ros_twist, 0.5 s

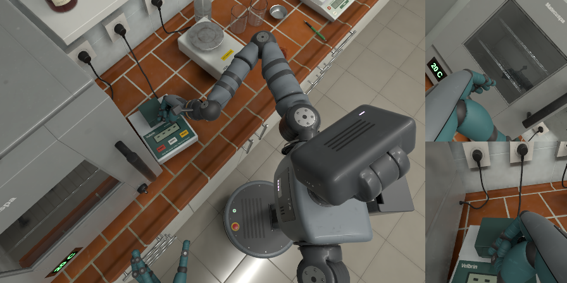R 467 -297 107, 61 26 -75, 39 -92 0, 0, tips 21 44 80, 17 48 125, 6 44 75, -10 40 66, -22 39 60. L 425 116 282, 15 -99 -1, -99 -15 -5, 96, tips 15 12 123, 21 -106 124, 4 -106 125, -13 -107 122, -28 -104 102. Camera 312 89 958, -2 -33 -94, -100 4 1

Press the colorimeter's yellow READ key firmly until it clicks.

right_twist: {linear: {x: -0.036, y: 0.025, z: 0.038}, angular: {x: -0.12, y: -0.01, z: 0.38}}
right_gripper: {position: 0.000}
right_thumb: {thumb_x: 0.000, thumb_y: 0.000, thumb_z: 0.000}
right_index: {index_x: 0.000, index_y: 0.000, index_z: 0.000}
right_middle: {middle_x: 0.000, middle_y: 0.000, middle_z: 0.000}
right_ring: {ring_x: 0.000, ring_y: 0.000, ring_z: 0.000}
right_little: {little_x: 0.000, little_y: 0.000, little_z: 0.000}
left_twist: {linear: {x: 0.000, y: 0.001, z: 0.000}, angular: {x: 0.00, y: 0.00, z: 0.00}}
left_gripper: {position: 0.096}
left_thumb: {thumb_x: 0.000, thumb_y: 0.000, thumb_z: 0.000}
left_index: {index_x: 0.000, index_y: 0.000, index_z: 0.000}
left_middle: {middle_x: 0.000, middle_y: 0.000, middle_z: 0.000}
left_ring: {ring_x: 0.000, ring_y: 0.000, ring_z: 0.000}
left_little: {little_x: 0.000, little_y: 0.000, little_z: 0.000}
